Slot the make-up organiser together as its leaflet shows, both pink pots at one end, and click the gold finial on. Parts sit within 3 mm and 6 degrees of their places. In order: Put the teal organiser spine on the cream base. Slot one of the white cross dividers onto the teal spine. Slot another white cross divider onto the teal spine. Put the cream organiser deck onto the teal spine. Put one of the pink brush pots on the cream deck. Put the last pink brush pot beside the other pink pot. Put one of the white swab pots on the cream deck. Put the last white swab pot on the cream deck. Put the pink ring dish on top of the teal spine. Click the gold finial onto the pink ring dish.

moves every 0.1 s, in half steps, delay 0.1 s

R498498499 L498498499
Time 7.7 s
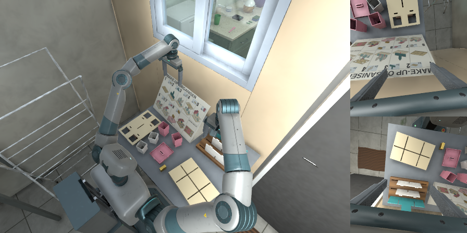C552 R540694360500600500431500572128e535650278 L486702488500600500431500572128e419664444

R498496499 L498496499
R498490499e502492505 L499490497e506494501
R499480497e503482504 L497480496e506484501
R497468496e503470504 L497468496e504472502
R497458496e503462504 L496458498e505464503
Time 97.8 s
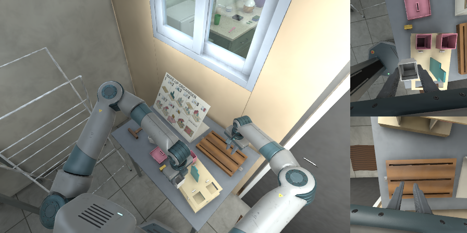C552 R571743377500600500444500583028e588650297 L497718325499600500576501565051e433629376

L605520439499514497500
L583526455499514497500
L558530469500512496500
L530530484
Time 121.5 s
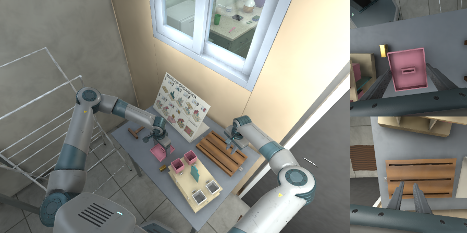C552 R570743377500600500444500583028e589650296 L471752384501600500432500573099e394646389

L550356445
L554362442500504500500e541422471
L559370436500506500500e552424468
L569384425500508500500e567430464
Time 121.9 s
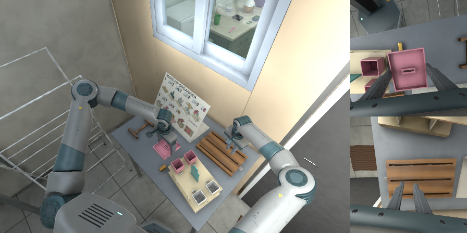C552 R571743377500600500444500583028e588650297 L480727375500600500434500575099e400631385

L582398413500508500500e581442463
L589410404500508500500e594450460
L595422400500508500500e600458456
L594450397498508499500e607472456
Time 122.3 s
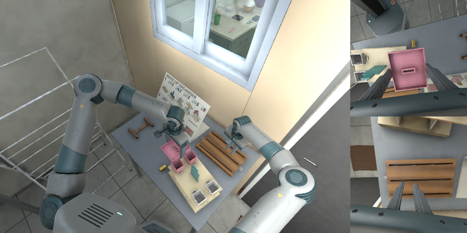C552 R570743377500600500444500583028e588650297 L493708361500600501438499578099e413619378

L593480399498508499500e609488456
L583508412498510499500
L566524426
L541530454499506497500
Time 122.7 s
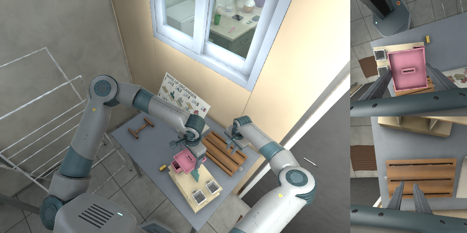C552 R571743377500600500444500583028e588650297 L510702344499600500442499581099e432615369

L519528476
L502518492
L496508498
hold
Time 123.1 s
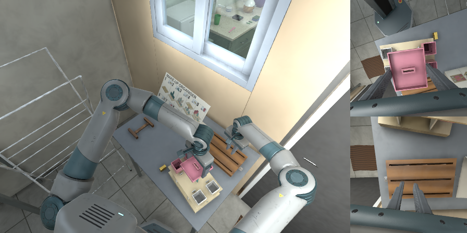C552 R571743377500600500444500583028e588650297 L516708338500600500444500583099e439617368

hold
hold
hold
hold
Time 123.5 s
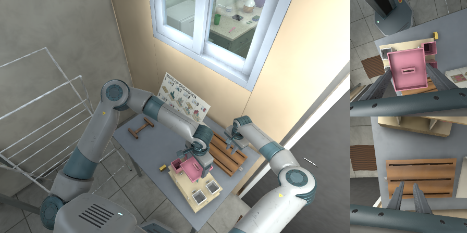C552 R571743377500600500444500583028e588650297 L516708338500600500444500583099e439618368

L494498499
hold
L496498500
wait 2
L496500498
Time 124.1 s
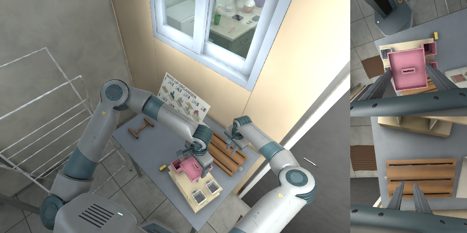C552 R571743377500600500444500583028e588650297 L516708338500600500444500583099e439618368

L496502498
L498506499
L499510497502502501500
L499512497
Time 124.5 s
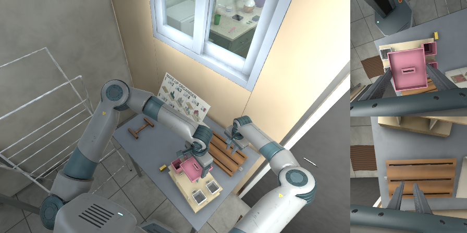C552 R571743377500600500444500583028e588650297 L516709338500600500444500583099e439618368

L496512498
L496510498
L496510500
L496512498
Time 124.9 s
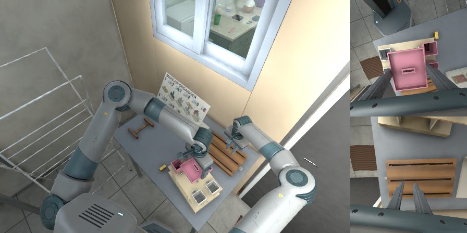C552 R571743377500600500444500583028e588650297 L516711338500600501445499583099e440619368

L496512498
L496512498
L496512498e504506502
L496512498
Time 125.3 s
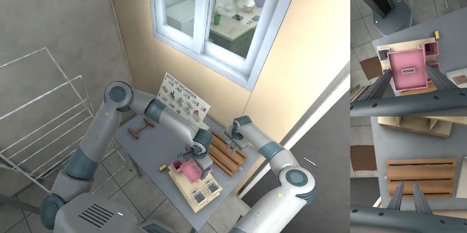C552 R571743377500600500444500583028e588650297 L516714338500600501445499583099e441620368

L498512499
L498510499
L496512500
L496512500
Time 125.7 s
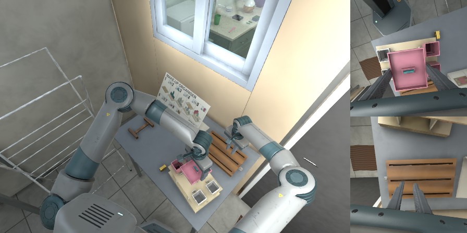C552 R571743377500600500444500583028e588650297 L516716338500600501445499583099e442621368

L496510498
hold
hold
L496502498500500500517
hold
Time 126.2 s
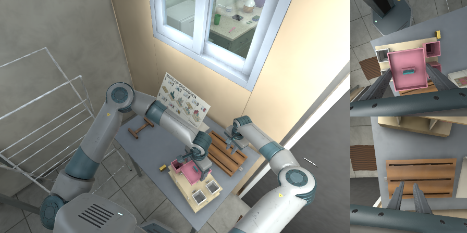C552 R571743377500600500444500583028e588650297 L516718338500600501445500583099e442622369

hold
hold
L496494498
L498482499
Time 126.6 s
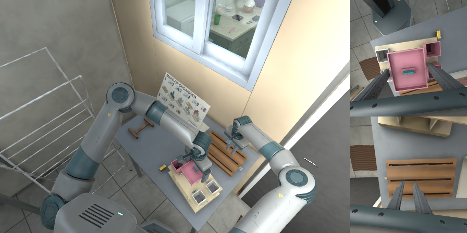C552 R571743377500600500444500583028e588650297 L516718338500600501445499583116e442622369

L498468499
L496452500500504500500
L490444502500512500494
L478448509500530500500e469486509
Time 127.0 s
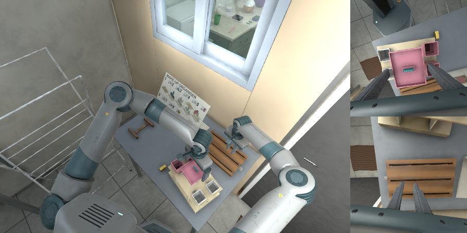C552 R571743377500600500444500583028e588650297 L515713338500600501446499584114e441620369

L461460516500548500491e457496519
L442474527500560500500e439508532
L427482535500566500491e426520541
L420490538500568500500e418526544
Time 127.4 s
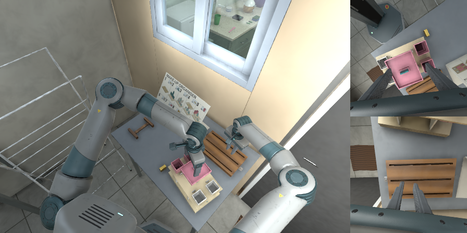C552 R571743377500600500444500583028e588650297 L509706341500600501472499596092e433618371

L418500539500566500492e418530542
L421522536500562500500e426540541
L424550536499558502492e432554542
L425582534501558503500e438570543
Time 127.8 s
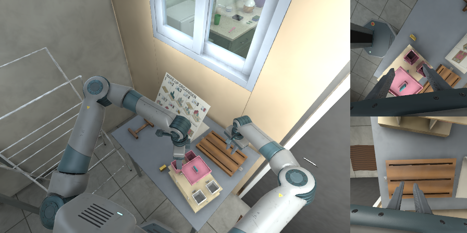C552 R571743377500600500444500583028e588650297 L495708349501600500512500599076e418623378

L426606536502558501493e441584542
L427622535500558500500e442594540
L430628532500556500494e444594535
L436630528500554500500e453590528
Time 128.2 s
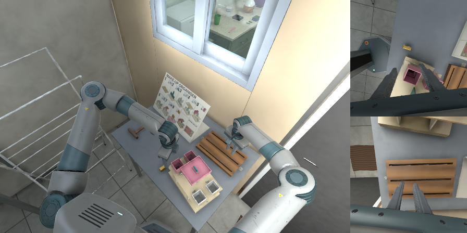C552 R571743377500600500444500583028e589650297 L482726355500600500546500589063e407636386

L443624525502552501497e457588523
L454610520500546500500e467578517
L466592514500540500500
L479566507500530500500
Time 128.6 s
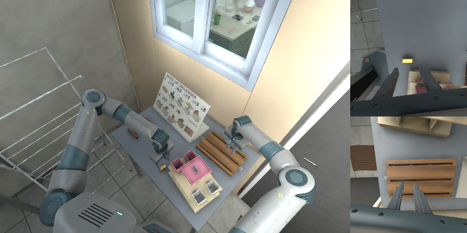C552 R570743377500600500444500583028e589650296 L473748360500600499571500571060e399651390

L487544503503520499500
L496520500503510499500
hold
hold
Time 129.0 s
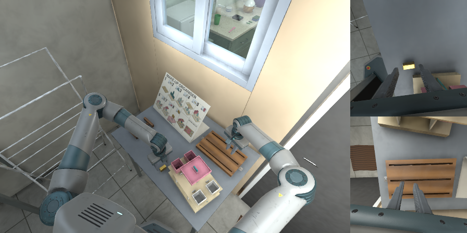C552 R571743377500600500444500583028e589650297 L471756361500600500579500562060e398658391

L499498497500500500500
hold
L499502497
L498514499
L498530499
L498548499
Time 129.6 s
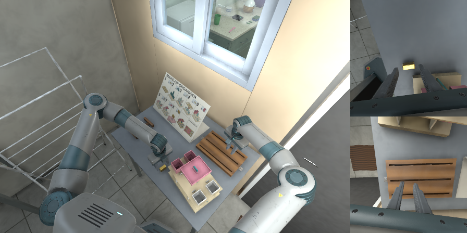C552 R570743377500600500444500583028e588650297 L471757361500600500579500562060e398658391

L499556497
L499548497
L499534497
L498516499
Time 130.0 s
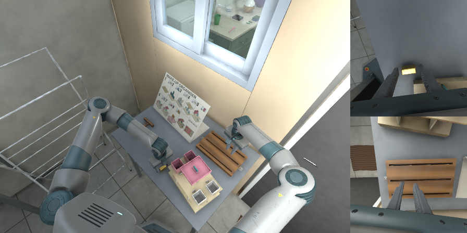C552 R571743377500600500444500583028e588650297 L471766361500600500579500562060e399665392

L498506499
L498500499
L498500499500500500460
L498498499500500500460
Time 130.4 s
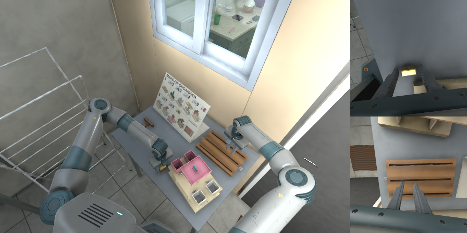C552 R570743377500600500444500583028e588650297 L471768361500600500579500562059e400667392

L498498499500500500460
L499498497500500500490
L499498497500500500490
L499498497500500500490
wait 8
L501484498
L501464498
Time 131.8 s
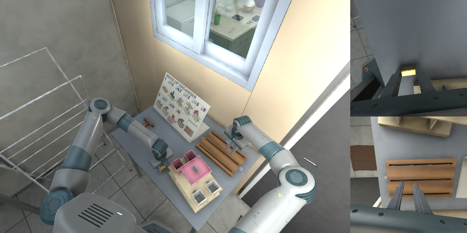C552 R570743377500600500444500583028e588650297 L471768361500600500579500562041e400667392

L501428498500494500500e495450497
L502398496500488500500e489428495
L511370492500476500500e496414491
L521358486500468500500e505410487
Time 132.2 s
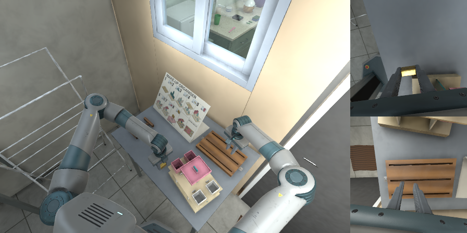C552 R570743377500600500444500583028e588650297 L472755361501600500576499565041e399659391

L532352480499462502500e518406482
L539352477499458502500e527406478
L547356472499454502500e536408473
L556364468500448500500e547412468
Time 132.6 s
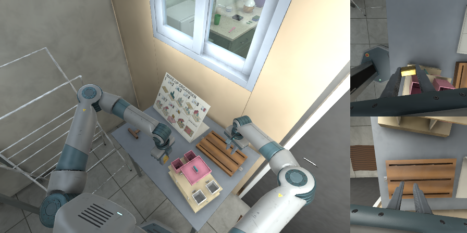C552 R571743377500600500444500583028e588650297 L478729357500600500558500581041e401642388

L569378461500440500500e564416463
L580394457500434500500e574422459
L586418454500430500500e587436456
L589442453498428499500e590448456
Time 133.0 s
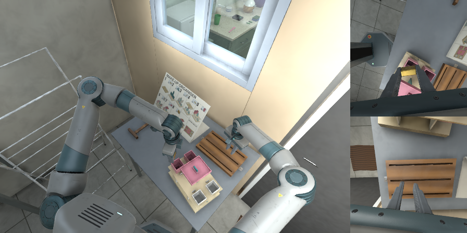C552 R570743377500600500444500583028e588650297 L490708351500600500525500597041e411626382

L587466452499428497500
L583484455501430498500
L577498458501432498500
L570506464501434498500
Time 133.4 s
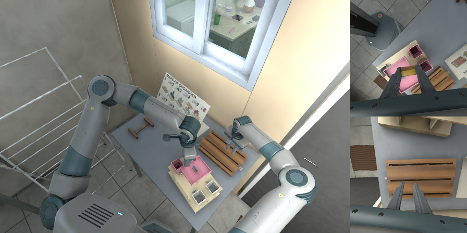C552 R571743377500600500444500583028e588650297 L506702343499600500481500598041e426617373

L553514471501442498500e559492467
L535518480501452498500e541494476
L517520488499468497500
L505518494499480497500
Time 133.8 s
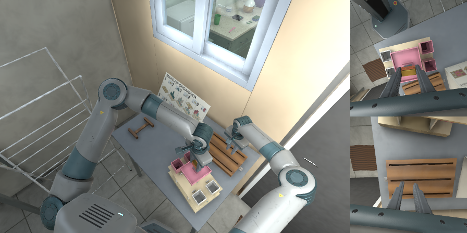C552 R571743377500600500444500583028e588650297 L515705338500600501449499586041e438615367

L499512497
L496506498
hold
hold
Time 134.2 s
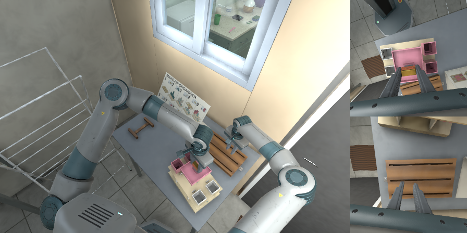C552 R571743377500600500444500583028e588650297 L516707338500600500444500583041e439615366

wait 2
L496500500
L497504501
L497508501
L498512499
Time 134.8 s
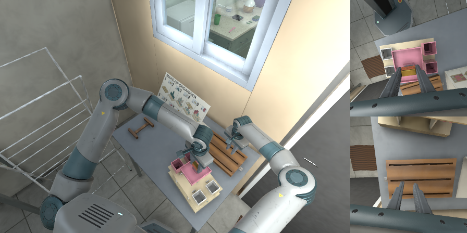C552 R571743377500600500444500583028e588650297 L516708338500600500444500583041e439616366

L496512498
L496512498
L496512498
L496510498
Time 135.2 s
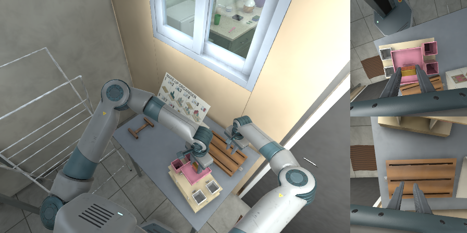C552 R571743377500600500444500583028e588650297 L516710338500600500444500583041e440617367

hold
hold
hold
L496504498
L496510498
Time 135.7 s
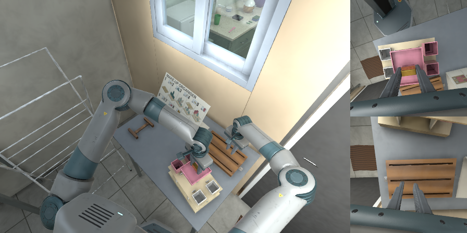C552 R571743377500600500444500583028e588650297 L516712338500600500444500583041e440618367

L496514498
L498516499
L498514499
L496518498
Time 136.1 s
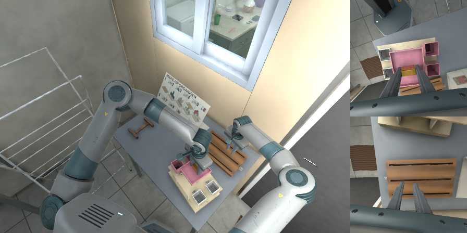C552 R571743377500600500444500583028e588650297 L516713338500600500444500583041e441619368

L496520498
L496522498
hold
hold
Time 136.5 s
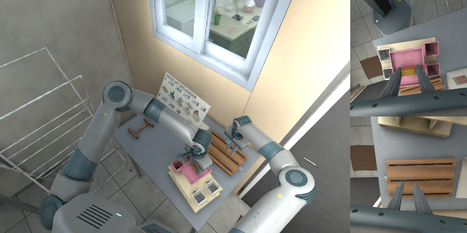C552 R570743377500600500444500583028e588650297 L516714338500600501444500583041e441619368

L498510499
L498500499499500502517e504500497
L498498499
hold
L496494496501500498500
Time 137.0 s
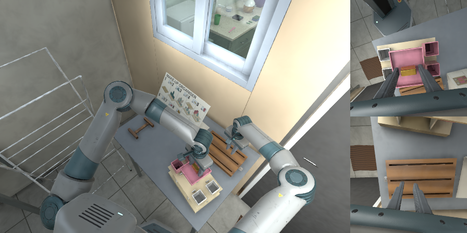C552 R571743377500600500444500583028e588651297 L516714338499600500444500583058e441619367

L496492496
L496480498
L497462501
L497440501
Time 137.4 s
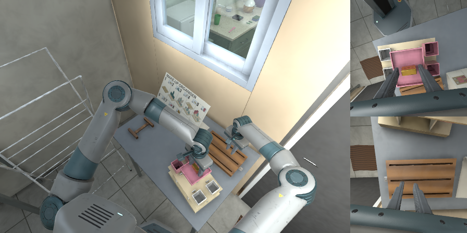C552 R571743377500600500444500583028e588650297 L516712338500600500444500583058e441618367

L495422506
L485418530e464474500
L473422558e451480509
L466436577e446490518
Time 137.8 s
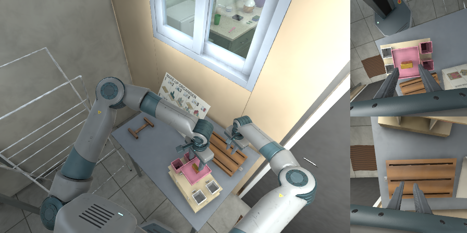C552 R571743377500600500444500583028e588650297 L515699341500600501444500583058e437613366

L464448580e449500521
L472468564e463506520
L481484542e479508514
L488496519e494508508
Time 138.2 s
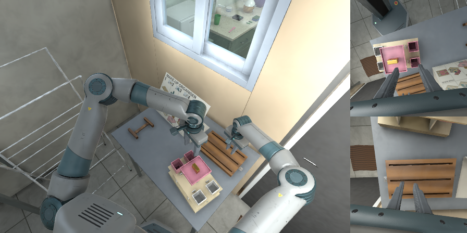C552 R570743377500600500444500583028e588650297 L510691354500600500444500583058e427611369

Le500506504
hold
hold
hold
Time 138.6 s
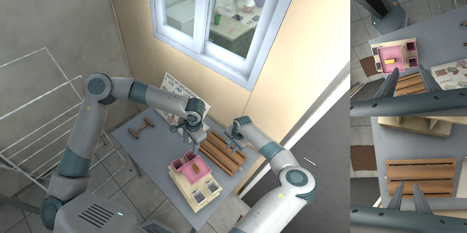C552 R571743377500600500444500583028e589650296 L509691355500600500444500583058e426612370

hold
hold
hold
hold
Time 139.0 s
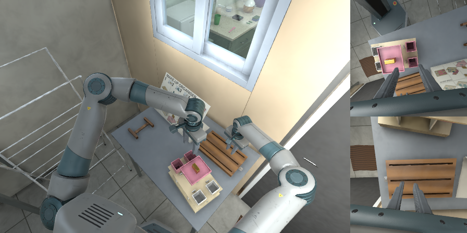C552 R571743377500600500444500583028e588650297 L509691356500600500444500583058e426612370

hold
hold
hold
hold
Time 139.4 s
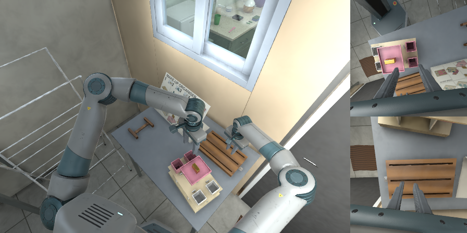C552 R571743377500600500444500583028e588650297 L509691356500600500444500583058e426612370

done
